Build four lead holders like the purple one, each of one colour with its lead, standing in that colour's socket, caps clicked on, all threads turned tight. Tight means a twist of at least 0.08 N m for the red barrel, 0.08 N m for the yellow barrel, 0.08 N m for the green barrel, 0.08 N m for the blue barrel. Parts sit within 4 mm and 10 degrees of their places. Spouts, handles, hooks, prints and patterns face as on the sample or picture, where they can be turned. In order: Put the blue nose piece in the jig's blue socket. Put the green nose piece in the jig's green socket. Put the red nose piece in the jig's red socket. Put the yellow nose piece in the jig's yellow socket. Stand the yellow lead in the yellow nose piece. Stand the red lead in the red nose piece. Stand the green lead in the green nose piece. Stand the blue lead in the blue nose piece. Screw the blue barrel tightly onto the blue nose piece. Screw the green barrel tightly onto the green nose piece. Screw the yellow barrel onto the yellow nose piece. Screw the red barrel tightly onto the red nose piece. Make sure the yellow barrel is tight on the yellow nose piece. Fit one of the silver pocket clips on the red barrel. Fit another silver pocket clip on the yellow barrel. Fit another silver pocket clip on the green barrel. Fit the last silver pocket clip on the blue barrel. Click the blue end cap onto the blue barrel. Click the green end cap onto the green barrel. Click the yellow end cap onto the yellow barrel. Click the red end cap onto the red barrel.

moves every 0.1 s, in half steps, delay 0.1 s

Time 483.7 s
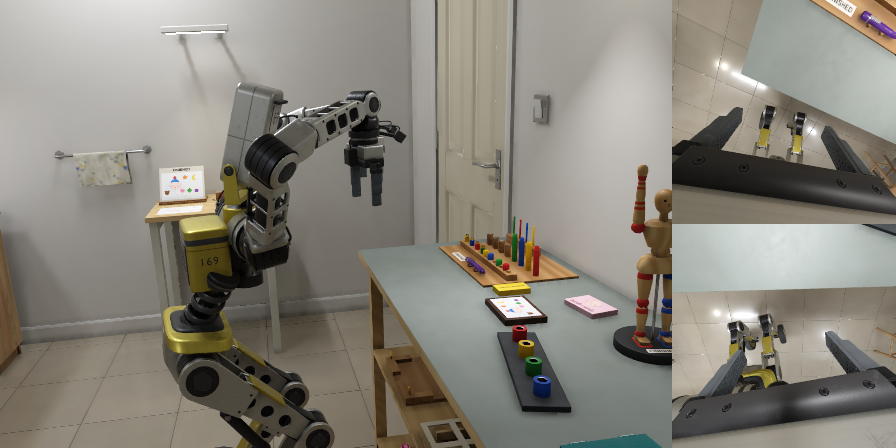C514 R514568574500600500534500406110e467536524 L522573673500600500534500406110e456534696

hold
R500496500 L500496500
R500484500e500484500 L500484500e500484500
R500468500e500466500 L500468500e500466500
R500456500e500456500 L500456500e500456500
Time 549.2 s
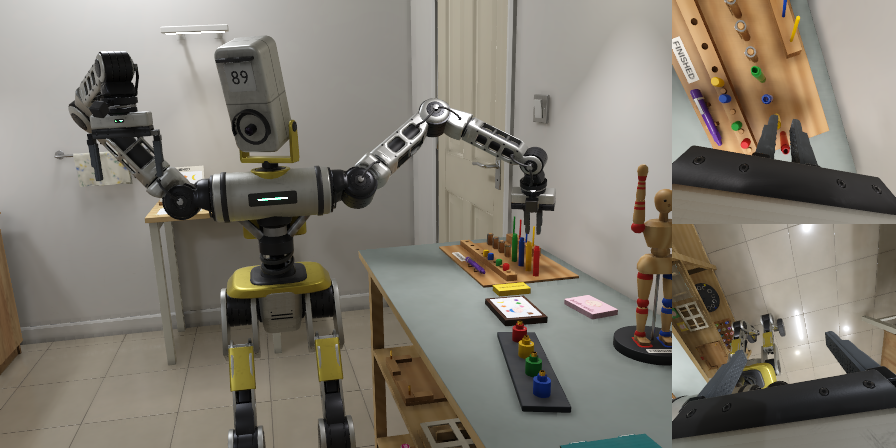C514 R391543538500600500401500487110e353510595 L634610638512596526591500458018e565528645

L540492602507518496500
L539496598507516496500
L534498589507514496500
L523504566505512496500
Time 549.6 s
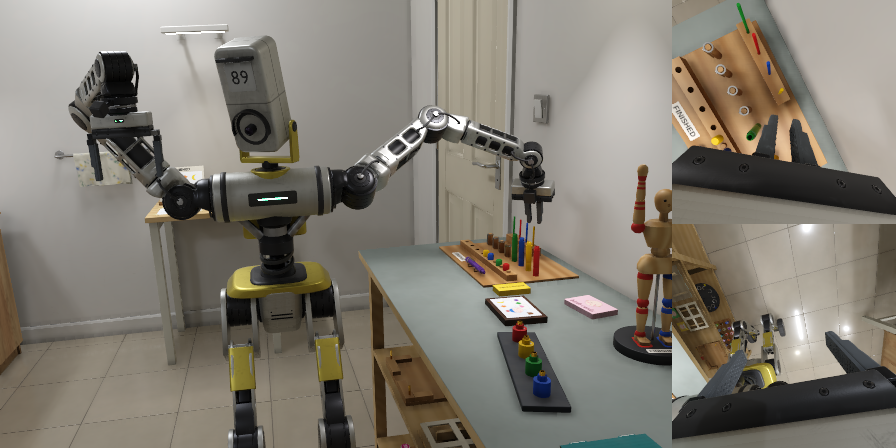C514 R391543538500600500401500487110e353510595 L642608660518594528584500446018e564533651

L515510540505510496500
L507508518503506497500
L504502505
hold
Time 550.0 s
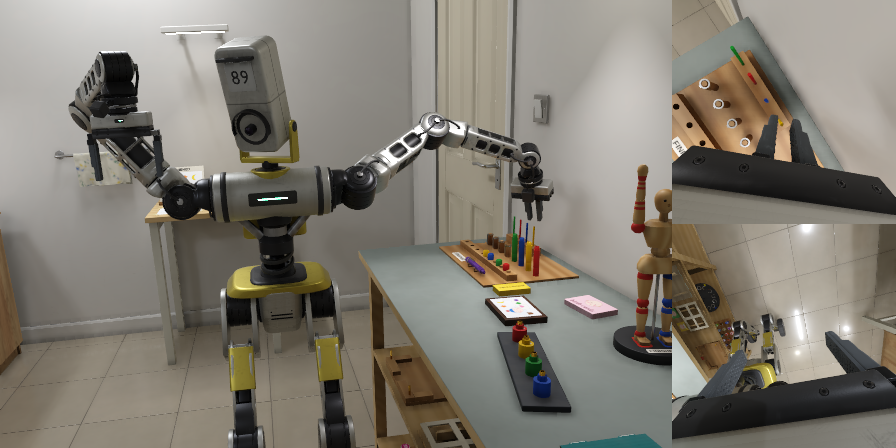C514 R392543538500600500401500487110e353510595 L646609670522593530580500440018e565537653

hold
hold
L499512498
L497526500
L500534500
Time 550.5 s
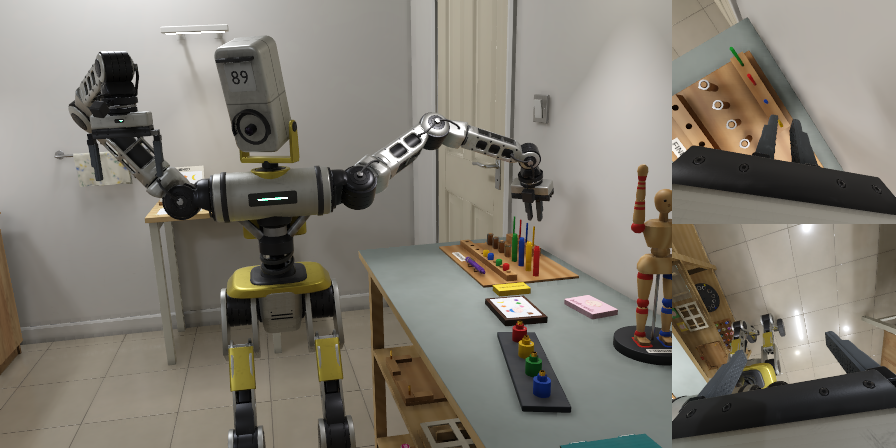C514 R391543538500600500401500487110e353510595 L646610670522593530580500440018e565538653

L500536500
L500530500
L500520500
L500510500
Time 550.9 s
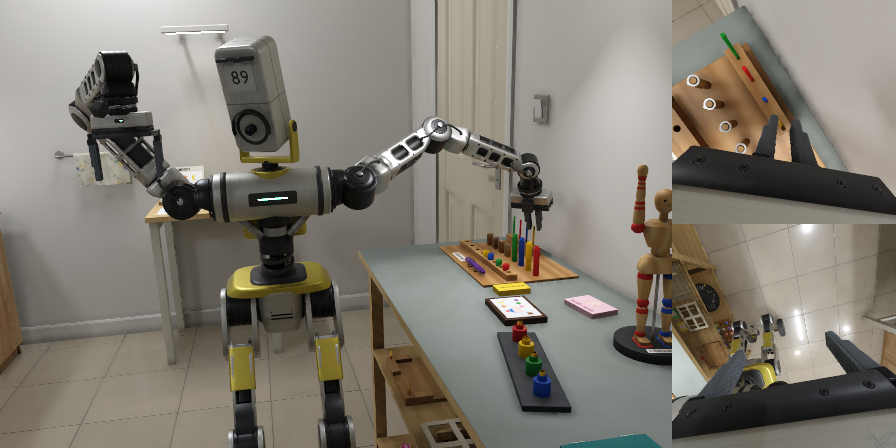C514 R392543538500600500401500487110e353510595 L646618670522593530580500440018e566540653

hold
hold
L500500500500502500482
hold
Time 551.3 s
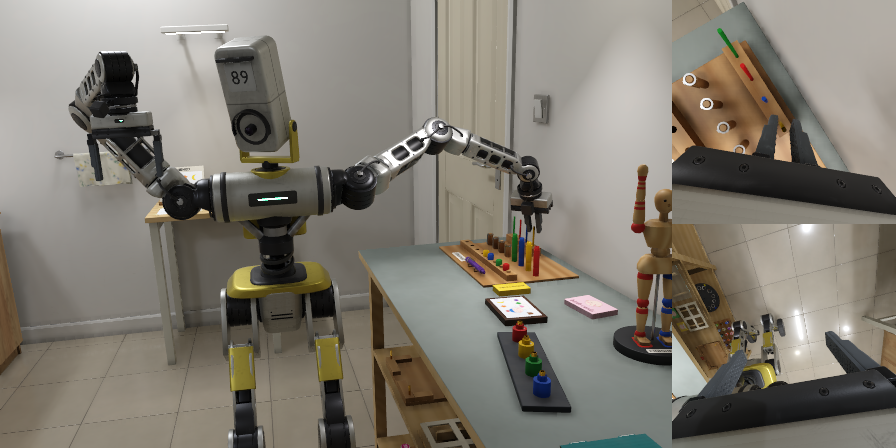C514 R391543538500600500401500487110e353510595 L646619670522593530580500440018e567541653

L500498500500500500500
hold
L502500499
hold
hold
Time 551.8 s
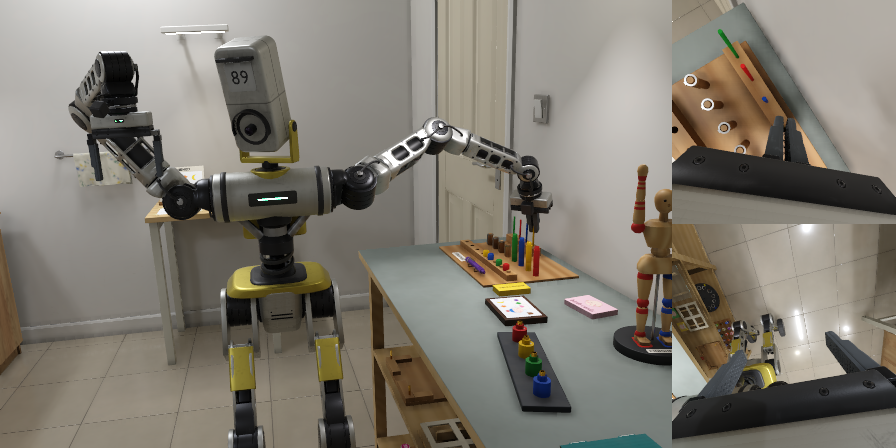C514 R391543538500600500401500487110e353510595 L646619670522593530580500440004e567541653

L502480499
L502460499
L500446500
L499440498
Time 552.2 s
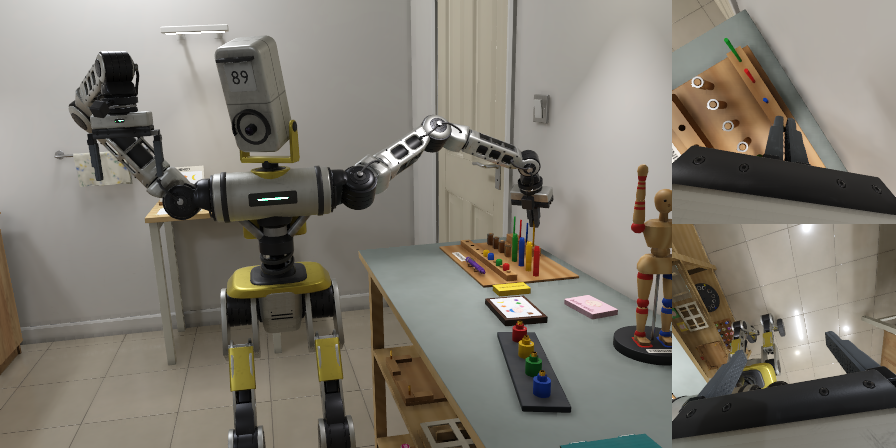C514 R392543538500600500401500487110e353510595 L646613670522593530580500440004e566539653

L494430487500502500500
L489422470500504500500
L480434441500506500500
L471458415500506500500
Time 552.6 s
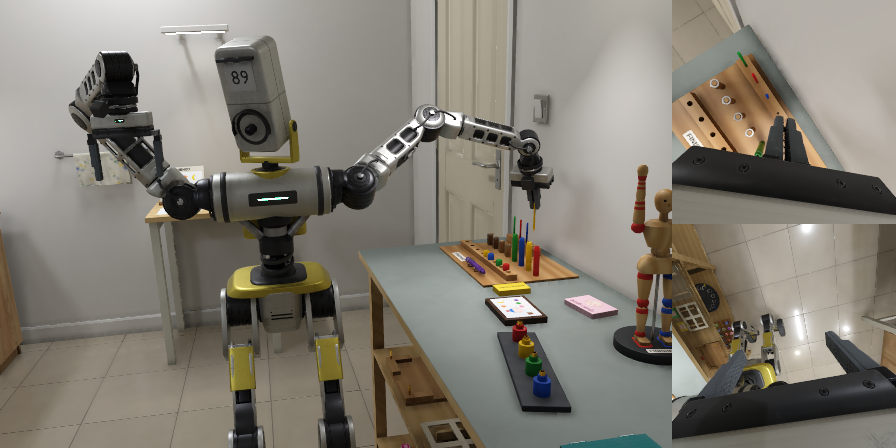C514 R392543538500600500401500487110e353510595 L644598666523593529579500438004e562532652

L466480401
L463494398498504501500
L463500395498506501500
L463502395
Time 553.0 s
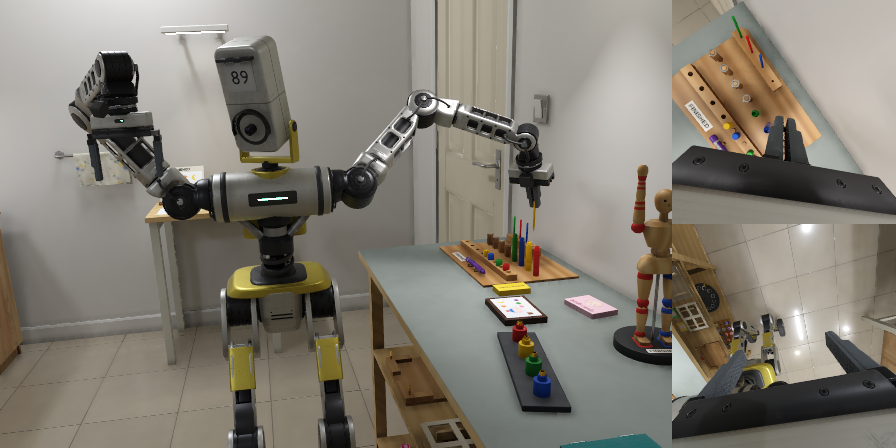C514 R392543538500600500401500487110e353510595 L637594644524593529576500435004e557521647

L463502395500504500500
L463500398500506500500
L463500398498506501500e506494479
L463502395498504501500e519516495
